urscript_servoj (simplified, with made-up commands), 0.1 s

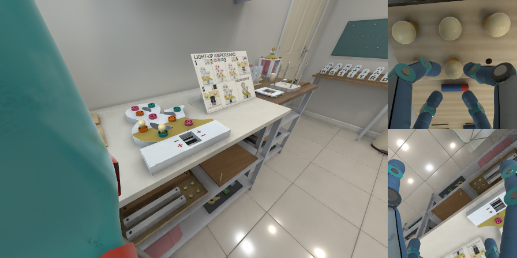R joints 99 16 -53 88 98 -109 5, 350 47 383, 0 0 -100, 0 100 0, 126, tips 0 -73 123, 72 0 123, 0 72 123, -72 0 123. L joints -53 43 59 78 -113 87 -24, -97 753 76, 0 1 -100, 78 63 0, 39, tips 0 26 123, 27 0 123, 0 -27 123, -26 0 123. Torso joints 527. Base. Head 52 34. Camera 130 69 319, 51 65 -56, 78 -62 0
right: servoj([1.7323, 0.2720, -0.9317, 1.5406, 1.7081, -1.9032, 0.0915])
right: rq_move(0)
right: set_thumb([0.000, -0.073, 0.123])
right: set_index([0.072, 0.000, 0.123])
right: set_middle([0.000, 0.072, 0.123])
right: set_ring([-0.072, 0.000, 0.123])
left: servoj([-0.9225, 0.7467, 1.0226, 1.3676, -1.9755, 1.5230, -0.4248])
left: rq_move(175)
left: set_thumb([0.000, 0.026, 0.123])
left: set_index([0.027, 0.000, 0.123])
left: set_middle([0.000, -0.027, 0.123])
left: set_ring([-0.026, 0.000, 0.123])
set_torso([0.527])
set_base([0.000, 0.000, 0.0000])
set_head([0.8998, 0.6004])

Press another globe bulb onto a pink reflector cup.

right: servoj([1.7319, 0.2725, -0.9315, 1.5415, 1.7082, -1.9032, 0.0918])
left: servoj([-0.8933, 0.7394, 0.9866, 1.3307, -1.9942, 1.4840, -0.4397])
left: rq_move(199)
left: set_thumb([0.000, 0.018, 0.120])
left: set_index([0.016, 0.000, 0.119])
left: set_middle([0.000, -0.015, 0.119])
left: set_ring([-0.014, 0.000, 0.118])
set_head([0.8977, 0.5974])
